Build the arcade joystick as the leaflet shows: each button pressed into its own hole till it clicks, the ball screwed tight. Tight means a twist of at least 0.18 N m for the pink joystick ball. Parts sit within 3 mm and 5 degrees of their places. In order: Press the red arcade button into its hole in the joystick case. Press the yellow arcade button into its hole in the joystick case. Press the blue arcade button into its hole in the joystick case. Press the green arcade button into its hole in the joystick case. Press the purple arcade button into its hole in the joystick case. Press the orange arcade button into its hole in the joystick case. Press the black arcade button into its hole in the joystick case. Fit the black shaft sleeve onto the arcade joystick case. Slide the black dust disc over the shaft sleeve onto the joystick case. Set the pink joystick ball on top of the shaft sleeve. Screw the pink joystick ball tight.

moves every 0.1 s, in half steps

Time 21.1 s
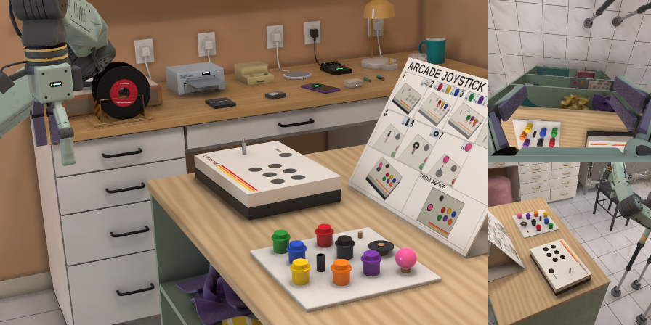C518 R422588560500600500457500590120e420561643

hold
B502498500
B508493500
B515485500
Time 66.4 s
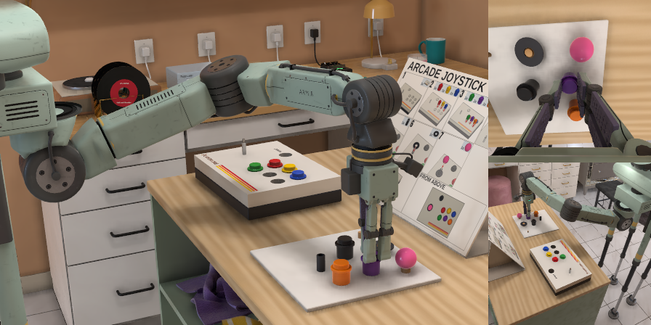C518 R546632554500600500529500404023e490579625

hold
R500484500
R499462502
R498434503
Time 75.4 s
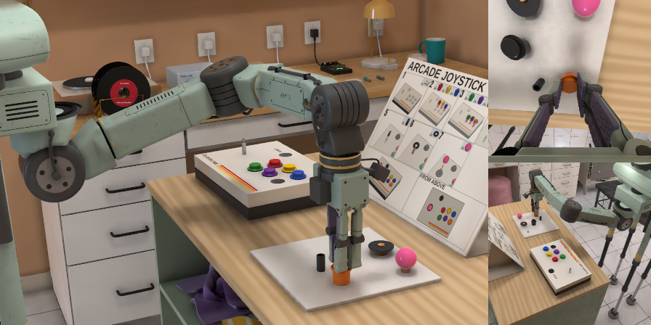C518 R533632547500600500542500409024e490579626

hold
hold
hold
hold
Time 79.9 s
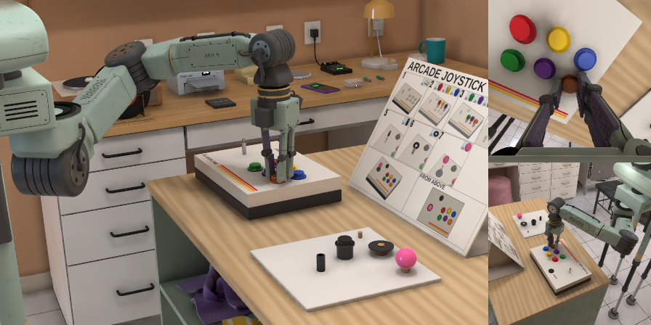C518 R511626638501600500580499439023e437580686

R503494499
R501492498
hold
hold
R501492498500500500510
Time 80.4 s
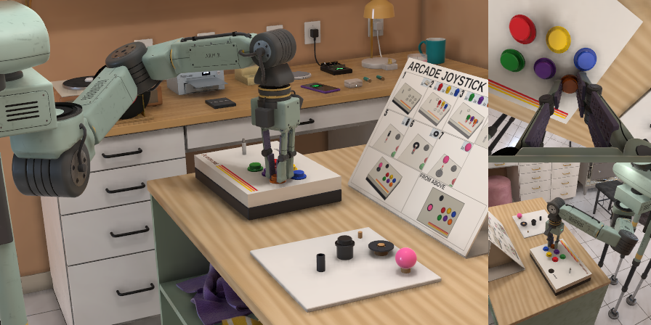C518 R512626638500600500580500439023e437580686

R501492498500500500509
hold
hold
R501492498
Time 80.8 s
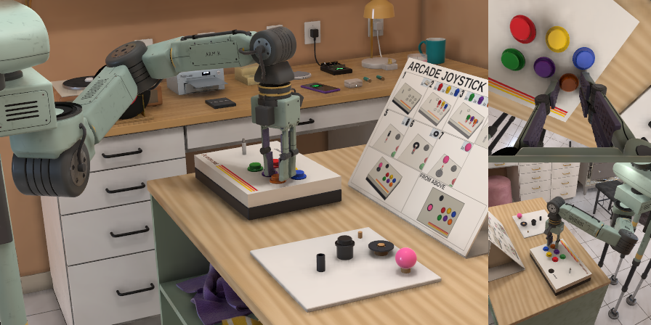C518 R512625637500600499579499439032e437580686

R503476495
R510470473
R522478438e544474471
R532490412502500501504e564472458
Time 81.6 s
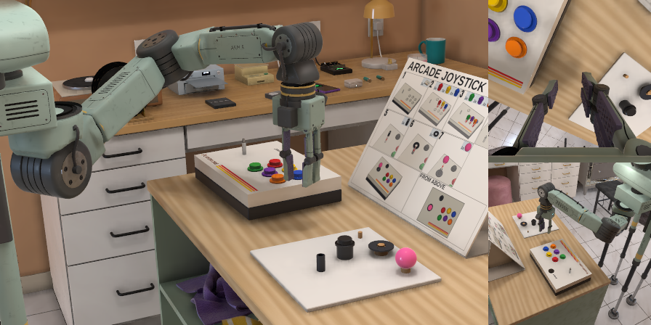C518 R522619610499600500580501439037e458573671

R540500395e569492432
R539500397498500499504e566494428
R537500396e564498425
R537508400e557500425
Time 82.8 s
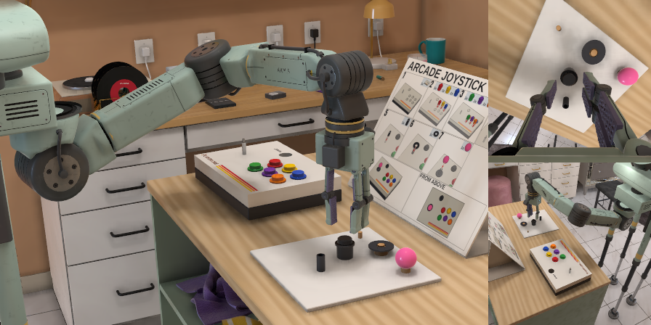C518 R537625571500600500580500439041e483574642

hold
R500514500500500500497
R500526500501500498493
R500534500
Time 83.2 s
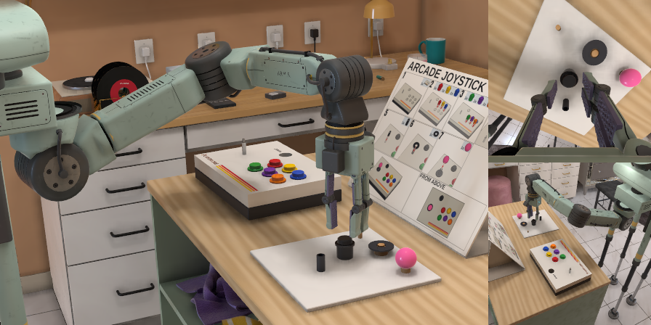C518 R537627571500600500580500439040e483575642

R500530500
R499518502
hold
R500500500
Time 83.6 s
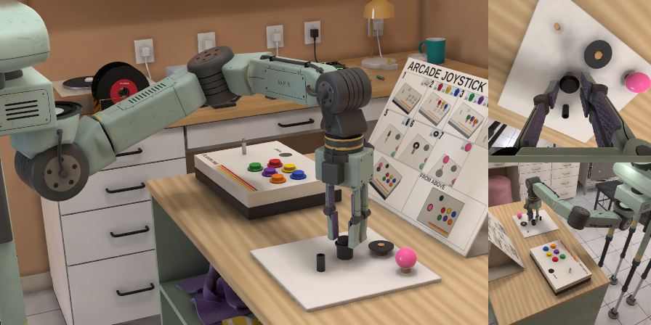C518 R537632571500600500580500439034e483577643

R500500500499500502466
hold
hold
hold
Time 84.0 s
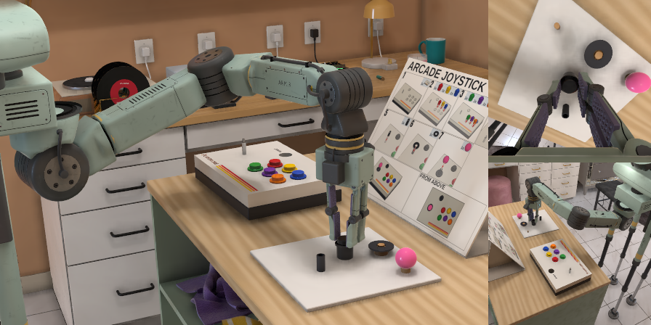C518 R537632571500600500580500439024e483578643

hold
hold
hold
hold
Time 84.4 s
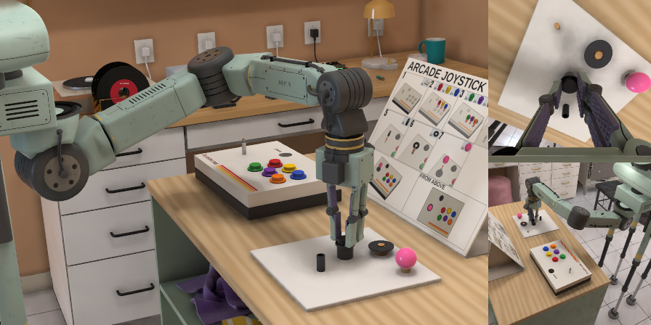C518 R537632571500600500580500439023e483578643

hold
hold
R500480500e495484497
R500458500
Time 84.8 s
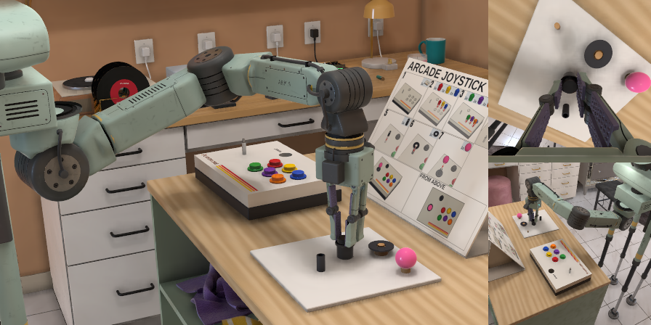C518 R537631571500600500580500439023e483577643

R498426506
R495412518e482462498
R490424553e468464525
R486452586e455478557
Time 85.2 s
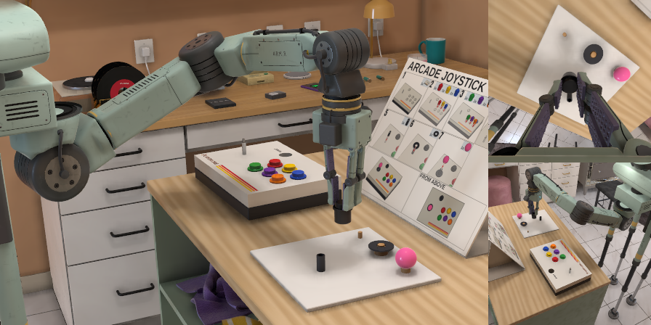C518 R536615575500600500580500439023e479570644

R483480610e450494575
R482494614e449504577
R481500613e446510575
R481502616e442510570
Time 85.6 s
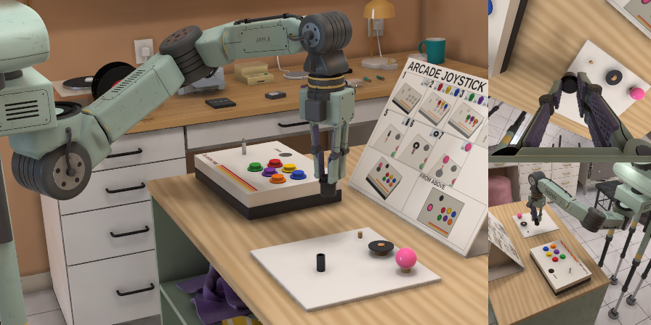C518 R533612596500600499580499439023e468570660

R481502616e442510562
R481500613e443510556
R481500613e441512552
R481500613e441512548
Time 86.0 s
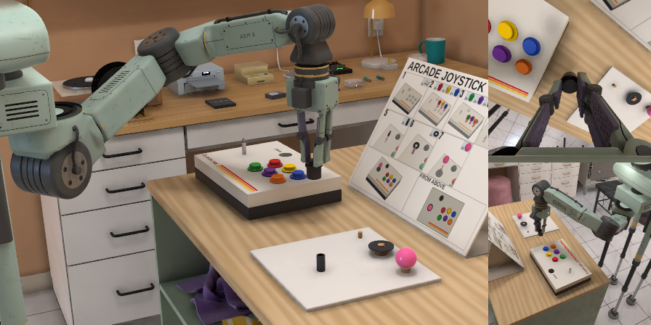C518 R528613620500600499580499439023e455572673

R481500613e444514543
R482500611e445514539
R481500616e448514533
R482500614e451512528
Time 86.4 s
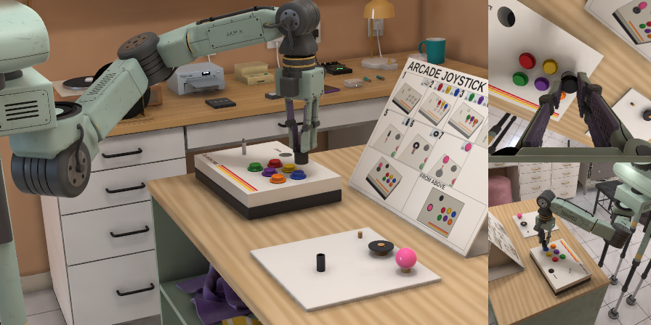C518 R524613647500600499580500439023e443575681

R481500616e453512525
R481502613e458512521
R481502613e462512519
R484506601e470510514
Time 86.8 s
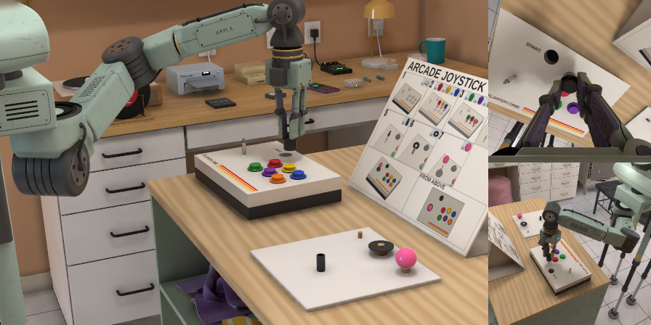C518 R520613669500600499580500439023e434578686

R488518568
R494530536
R499522513
R501508503
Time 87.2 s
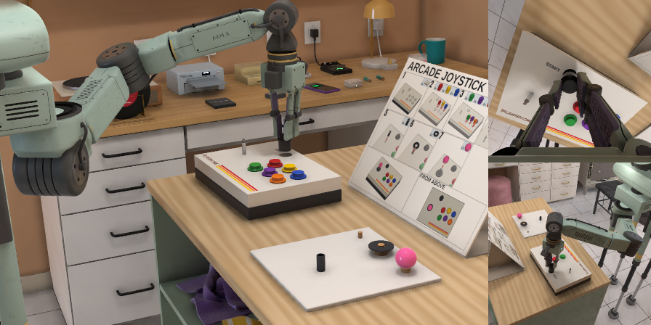C518 R518617681500600499580500439023e431581688

hold
hold
R501506498
R503512499
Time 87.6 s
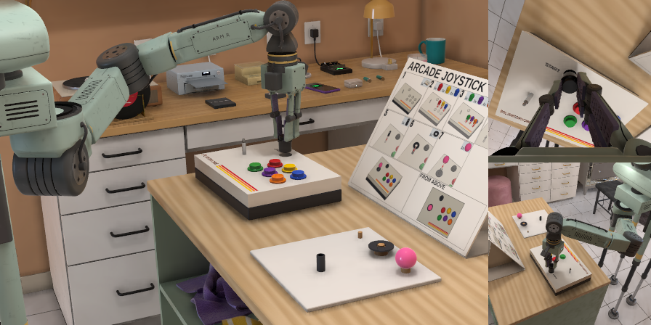C518 R518618681500600500580500439023e431581688

R503518499
R501522498
R500526500
R500534500
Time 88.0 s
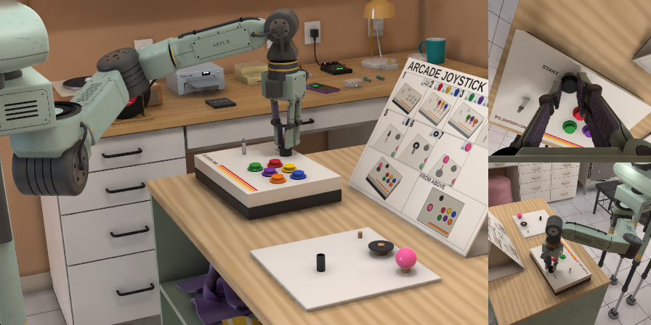C518 R518623681500600500580500440023e431584689

R500532500e492510505
R500524500
R500516500
R501520498
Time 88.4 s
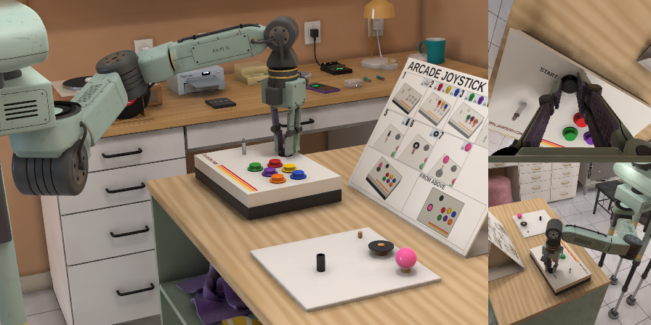C518 R518626681500600500580500440023e430585690

R501520498500500500500
R501518498
R501508498
R501496498
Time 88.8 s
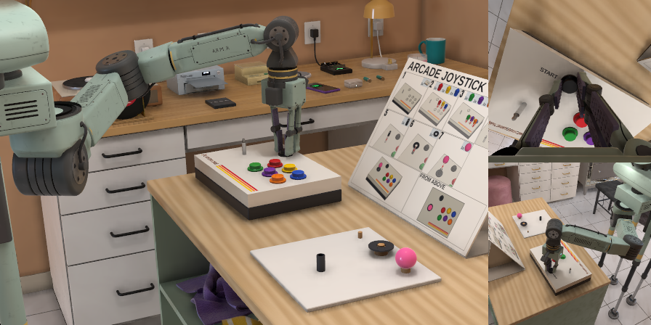C518 R518626681500600500580500440023e430585690

R501494498
hold
hold
R501494498500500500510
R501494498500500500509
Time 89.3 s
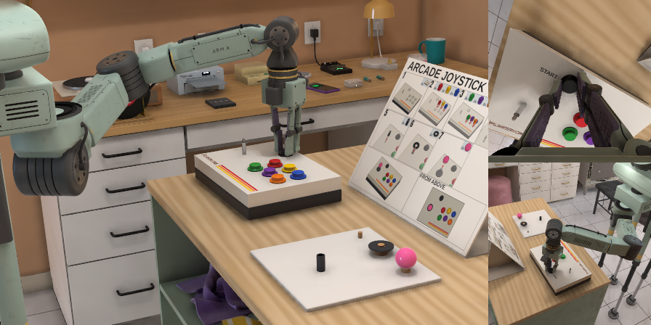C518 R518626681500600500580500440025e430585690

hold
hold
hold
hold
R499490497
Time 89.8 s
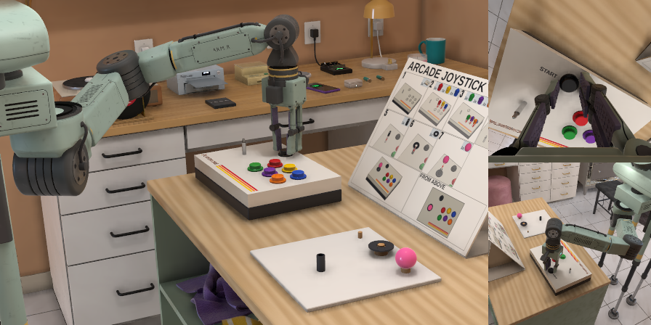C518 R518625681500600500580500440032e431585690

R500474493
R503470469e505478492
R505478432e512476489
R505490402e522484488
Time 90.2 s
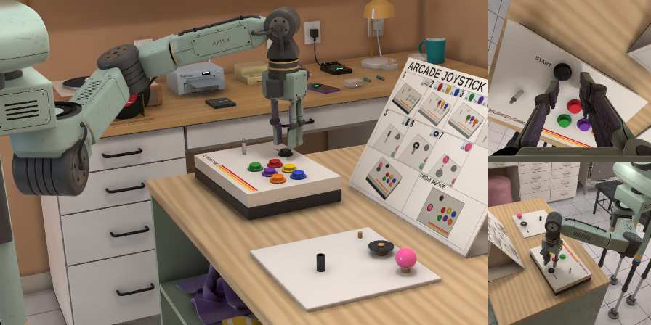C518 R518620674500600500580500440032e432581688

R506496390e526492488
R507500388e533490485
R507500388e538488481
R508500387e543486477
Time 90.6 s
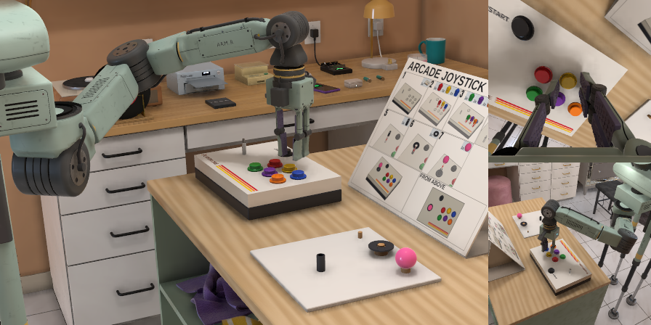C518 R520620651500600500580500440032e439579685

R507500384e548486473
R506500386e550486470
R506500390e550486465
R507500388e553486460
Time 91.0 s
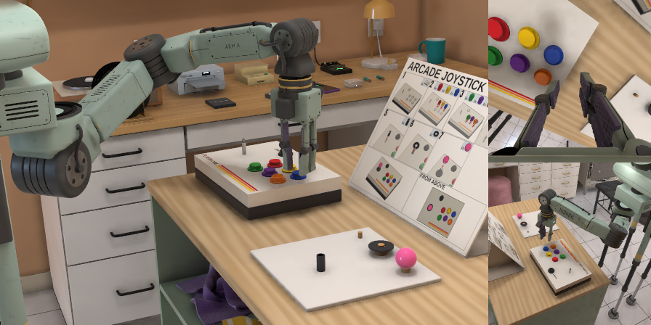C518 R521620627500600501580500440032e449575678

R508500387e557486455
R506500386e558482449
R505500387e559486445
R506500386e559488440
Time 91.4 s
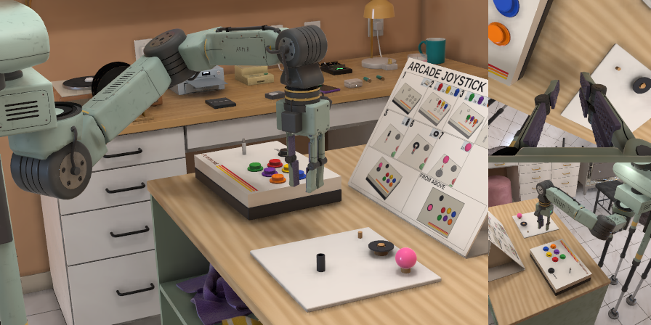C518 R523620603500600500580500440032e462572668

R508500387e566506437
R508500387e571520433
R507500388e562514428
R507506388e554502423
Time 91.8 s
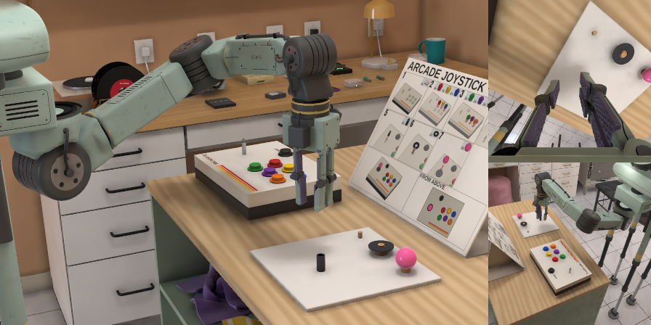C518 R524620579500600500580500440032e476574653

R505518394e545502425
R504526411e538508436
R503530438e525510457
R503522466
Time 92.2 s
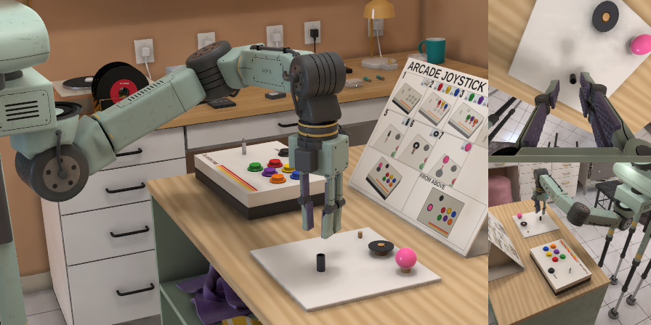C518 R525624560499600501580501440032e484574639

hold
hold
R500500500
R500500500
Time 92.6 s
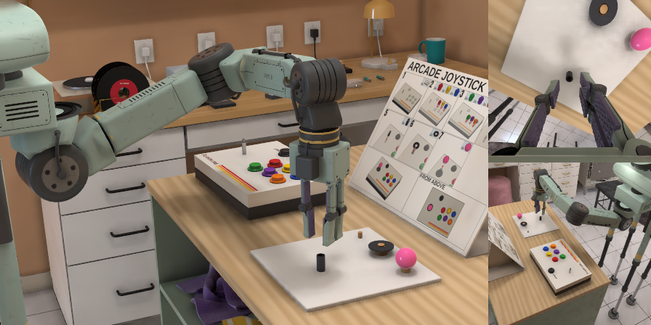C518 R526625559500600500580500440032e485575638

R500506500
R500514500
R500528500500500500496
R499540502
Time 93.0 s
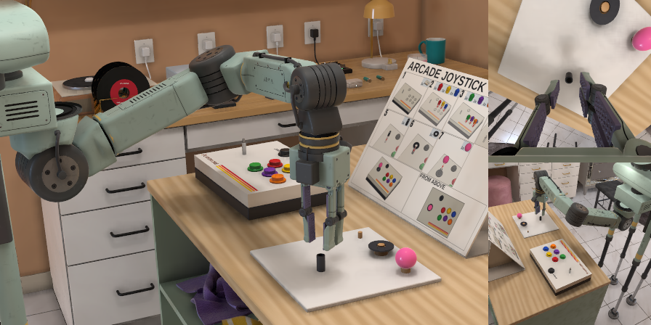C518 R526627559500600500580500440032e485577639

R499542502500500500497
R500534500
R498520499
R498510499e499498502
